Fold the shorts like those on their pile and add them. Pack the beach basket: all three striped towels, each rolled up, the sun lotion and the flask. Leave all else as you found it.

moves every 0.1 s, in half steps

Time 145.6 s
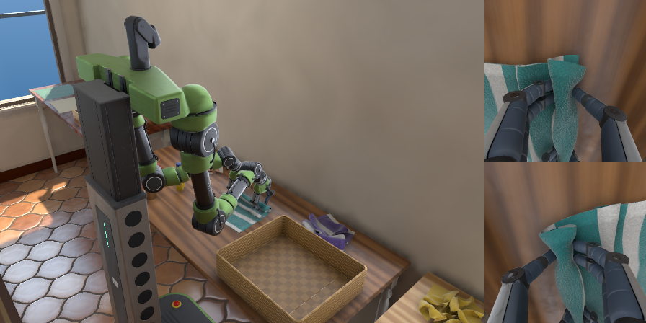C528 R527766642500600500423500436023t500480645i512520646m488520647e472722556 L499766671500600500577500564021t500519646i512481647m488481647e405722631

R506498503t500518492i500486495m500485495 Lt500494498i500504499m500505499
R506498503t500523489i500481493m500481493 L504500504t500486494i500511496m500511496
R506498505t500518492 L506498505t500481491i500515494m500515494
R506498505m500486494 L506498505t500487494i500510496m500510496
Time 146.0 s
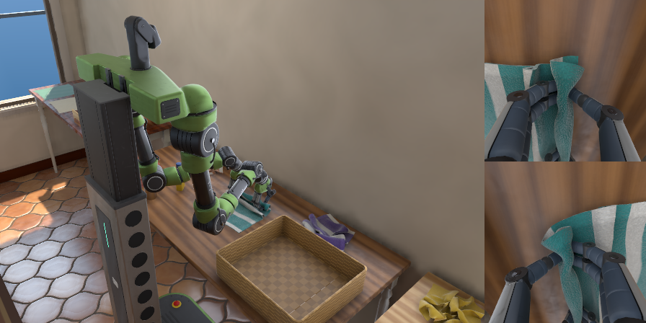C528 R528766643500600500423500436007t500490641i512514645m488513645e472722557 L500766672500600500577500564008t500512644i512487645m488487646e406722631

R506498505 L506498505t500491497i500506498m500507498
R506498505i500485494 L504498504t500493497i500505498m500506498
Rt500515493 L504498504t500494498i500504499m500505499
R504500502 L504500502t500495498i500503499m500504498
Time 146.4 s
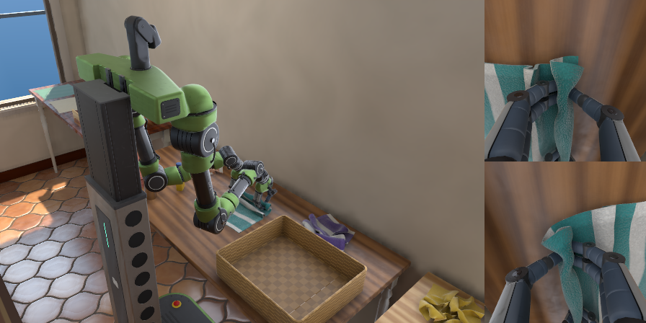C528 R529766644500600500423500436007t500490642i512514645m488513645e473721558 L501766673500600500577500564008t500512644i512487645m488487646e407722632

R504500502 L504500502m500504499
R506500503 L504500502t500496499i500503499m500503499
R504498502 L504498502i500503499
hold
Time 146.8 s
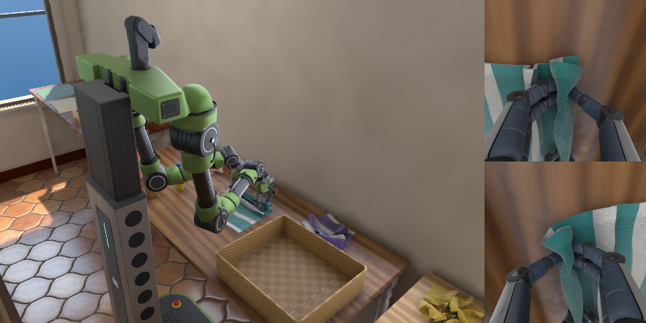C528 R530766644500600500423500436007t500490642i512514645m488513645e474721558 L502766673500600500577500564009t500513645i512486646m488486646e408722632

Lt500496499i500502500
Lt500497499m500503499
Lm500502499
Lt500498500i500502500m500502500
Lt500499500i500501500m500501500
R500498500500500498500 L500498500t500499500
R504496504505500492500 L504496504505500492500
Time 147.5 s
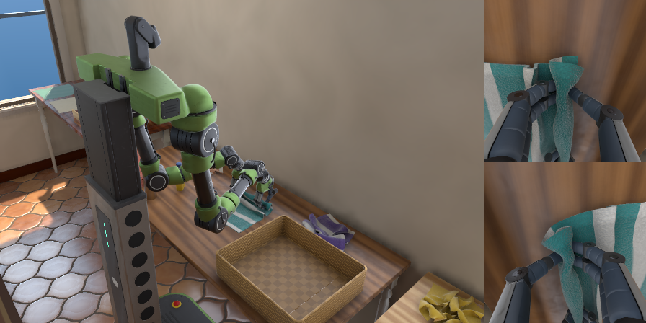C528 R530766644500600500423500436007t500490642i512514645m488513645e474721559 L502766674500600500577500564011t500513645i512485647m488485647e408722632

R509492509512500485500 L511492509511500487500
R513490511516500482500 L515490514516500482500t500499500
R515488512518500478500m500486494 L517488514518500478500i500501500
R515490512518500478500 L517490514518500478500
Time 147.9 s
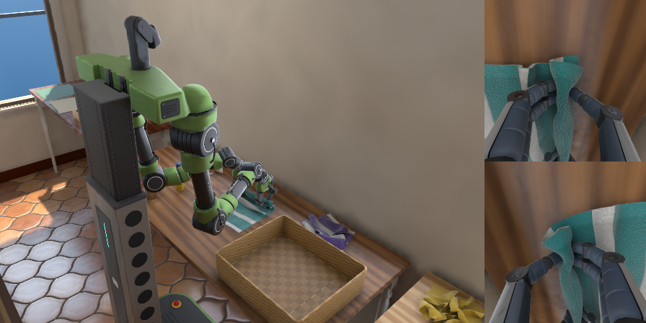C528 R533765647510599508424513436007t500489642i512514645m488513645e472722556 L505765676510599509576487564012t500514646i512485647m488485647e406722631

R515490512521500476500 L517490514519500476500
R513492511521500476500 L515492514521500476500
R513492509521500476500 L515492512521500474500
R511494509521500474500m500486495 L513494511521500474500
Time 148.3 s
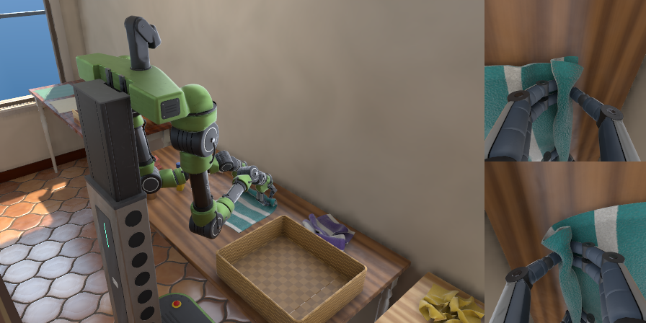C528 R536763649523595519427530439007t500489642i512513645m488512644e469722552 L508764679523595519573470561012t500514646i512485647m488486647e402723629

R511494509523500474500 L513496509521500474500
R509496509523500474500 L513496511523500474500
R509498507523500472500i500486495m500487495 L511496509523500474500
R509498507523500472500t500516493i500487495m500488495 L511496509523500472500
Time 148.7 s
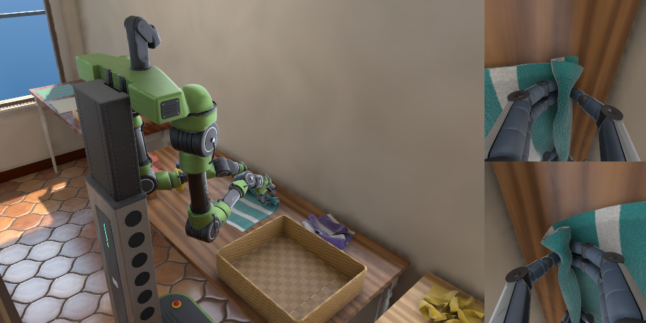C528 R538763651537588531433548444006t500488643i512513645m488511644e467723547 L511763681536588531567452557012t500514646i512485647m488486647e397723628

R508498505525500470500t500515493 L509498509523500472500
R507498507525500470500i500488496m500489496 L509500509525500470500
R506500505525500470500t500514493 L509500507525500470500
R508500505525500470500t500514494i500489496m500490496 L507500507525500470500
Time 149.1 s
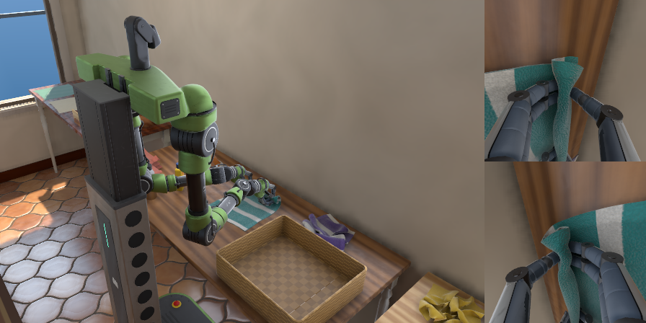C528 R540762652550576542442565452007t500488643i512512645m488511644e464723543 L513763683549576542558435549011t500514646i512486647m488486647e393723626

R506500505525500469500t500513494i500490496 L507500507525500469500
R506500505525500469500m500491497 L507500507527500469500
R503500506525500469500t500513495i500491497 L508500503525502469500
R501498506520498478500t500512495 L506498501518502478500
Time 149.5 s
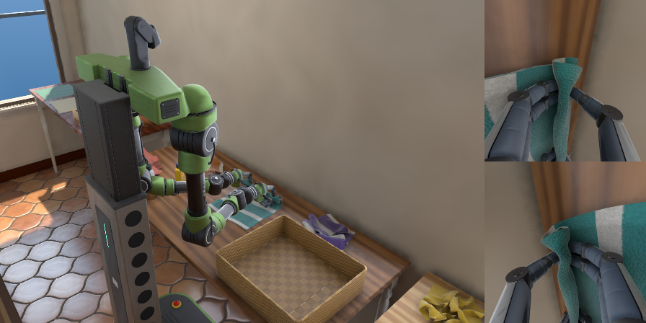C528 R541763653560562550452578460007t500488643i512512645m488511644e464723541 L514763684559562551547422541011t500514646i512486647m488486647e391723626

Rm500492497 L504498498511502487500
Rm500492498
R498496500502500498500t500511496i500492498m500493498
R498498498t500510496
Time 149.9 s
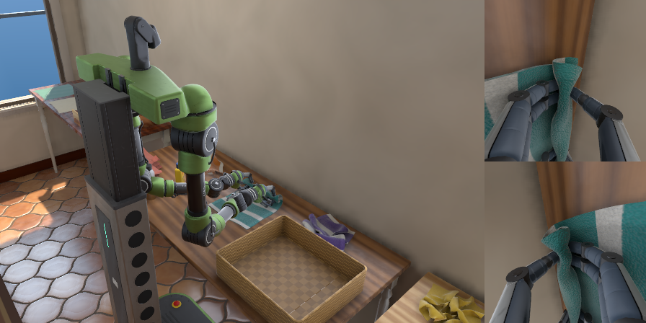C528 R541762654563556553457583464007t500487644i512512645m488511645e464723541 L515763684563556553543417536011t500514646i512486647m488486647e392723626

Ri500493498m500493498
Rt500509497m500494499
R496498496500500498500t500507498i500495499m500495499 L496498498500500498500
R491498493502500496500t500506498i500496499m500496499 L491498493502500496500
R487496489505500494500t500505498i500496499m500497499 L485498488505500494500
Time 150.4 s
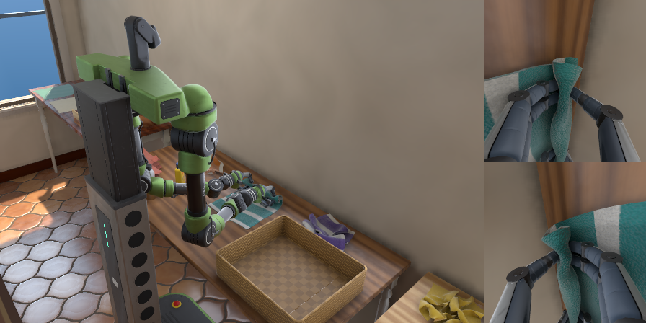C528 R541762653564556554457583464008t500487645i512513646m488512646e464723541 L515762684564556554542417536011t500514646i512486647m488486647e391723626

R483496486507500493500t500504499i500497499m500498499 L482498484505500492500
R482498484507500493500t500502499i500498499 L482498484505500492500
R482500484505500492500t500502500i500499500m500499500 L484498484505500492500
R483500488505500494500t500501500m500499500 L485498488505500494500
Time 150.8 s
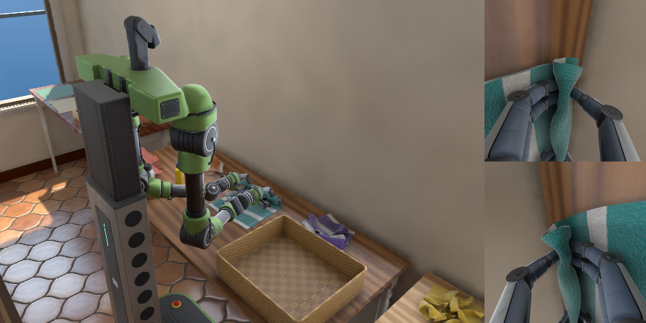C528 R538762651566551555461586467011t500486645i512514647m488513646e462723538 L512762681566551555539414533011t500514646i512486647m488486647e388723625

R491498493
Rm500499500 L494498495
hold
Rt500501500i500499500m500499500
hold
R498498498498500502500 L498498500500500502500m500501500
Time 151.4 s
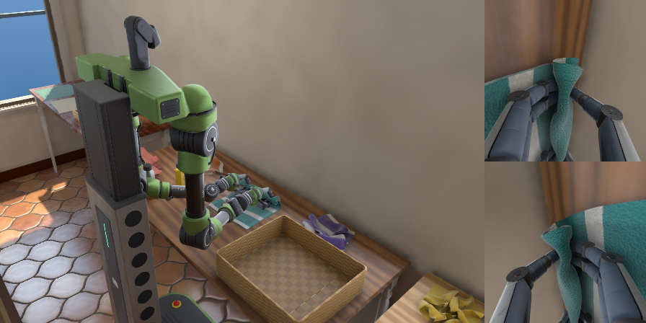C528 R537762650566550556462587468012t500485646i512515647m488514647e462723537 L511762681566550556538413533011t500514646i512486647m488486647e387723625

R495498493493500507500t500500499i500500499m500500499 L494498497493500507500t500501500i500499500m500499500
R491498491486500517500t500497500i500502500m500503500 L489498493486500517500t500504500i500497500m500497500
R487498489481500524500t500495500i500504500m500505500 L487496491482500522500t500506500i500496500m500495500
R487494489477500528500i500503500 L487494489479500526500i500496500
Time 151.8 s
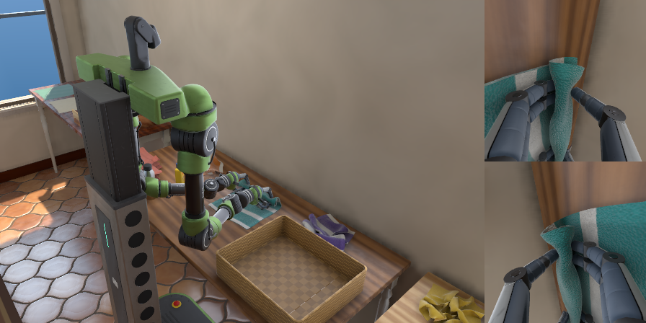C528 R536762649563558552456582463018t500482646i512517647m488517647e462723536 L510762680562558553544418538017t500517646i512483647m488483647e386723625

R485494490477500526500 L487494487477500528500
R485494490479500524500 L487496487479500526500
R489496493486498517500 L491498489484502518500
R492498495
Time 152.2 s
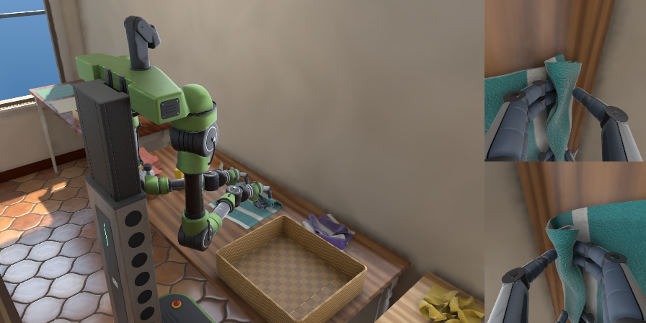C528 R534762647554571545445570455022t500480646i512519647m488519647e461723535 L508762678553572545554430546022t500520646i512481647m488481647e385723625

hold
R498498500498500502500 L498498498
R498498500
hold
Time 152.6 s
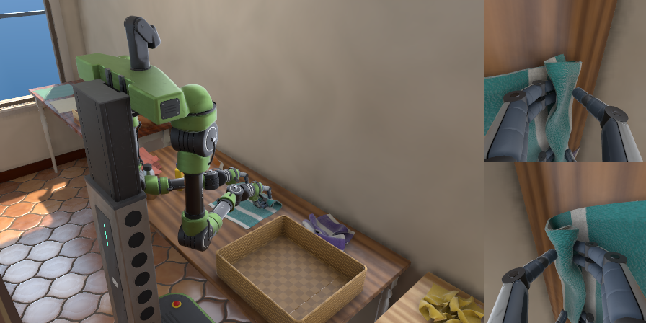C528 R534762647552573544444568453022t500480646i512519647m488519647e461723535 L507762678552573544556432547022t500520646i512481647m488481647e385723625

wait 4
R498498498
hold
hold
Rt500506500i500494500m500494500 Lt500494500i500506500m500505500
hold
Rt500506500i500494500m500494500 Lt500494500i500506500m500505500
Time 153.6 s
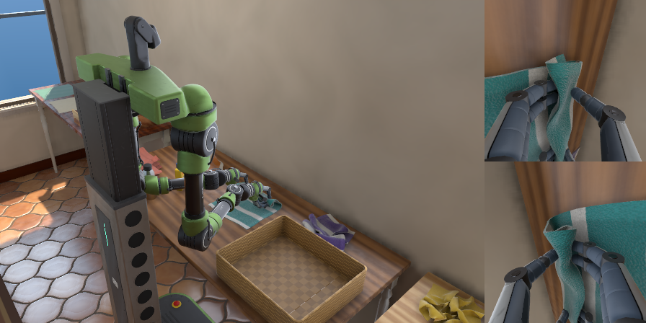C528 R533762647552573544444568453015t500483646i512516647m488516647e461723535 L507762678552573544556432547015t500516646i512484647m488484647e385723624

Rt500506499i500493499m500494499 Lt500494500i500506500m500505500
Rt500506499i500493499m500494499 Lt500494500i500506500m500505500
Rt500506499i500493499m500494499 Lt500494500i500506500m500505500
Rt500501500i500492499m500494500 Lt500493499i500507499m500506499
